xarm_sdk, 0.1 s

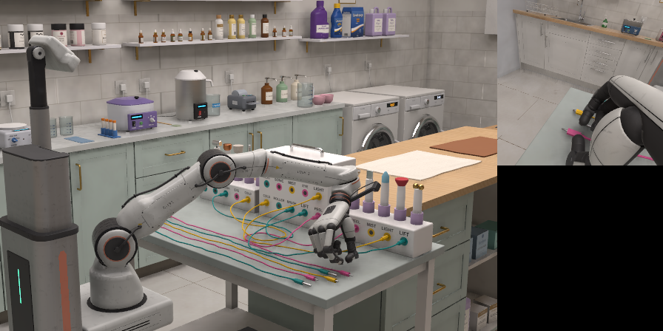R 517 -469 26, -14 -43 -89, -99 -1 16, 8, tips 24 46 154, 25 89 156, 9 61 104, -14 57 93, -30 56 84. Base. Camera -1010 -1598 746, 69 69 -22, 70 -71 0
arm.set_servo_cartesian([516.6, -469.3, 26.4, 170.0, -25.2, -85.1])
arm.set_gripper_position(50)
arm.move_thumb(24.4, 45.7, 153.7)
arm.move_index(24.9, 88.5, 155.7)
arm.move_middle(8.7, 61.5, 104.0)
arm.move_ring(-13.9, 57.1, 92.7)
arm.move_little(-30.3, 55.5, 83.8)
base.move(0.0, 0.0, 0.0)

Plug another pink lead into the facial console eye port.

arm.set_servo_cartesian([507.4, -469.8, 12.4, 170.0, -25.1, -85.1])
arm.set_gripper_position(51)
arm.move_thumb(24.4, 44.7, 154.7)
arm.move_index(24.9, 87.5, 156.7)
arm.move_middle(8.7, 61.5, 106.0)
arm.move_ring(-14.7, 56.6, 93.6)
arm.move_little(-30.3, 55.5, 84.8)
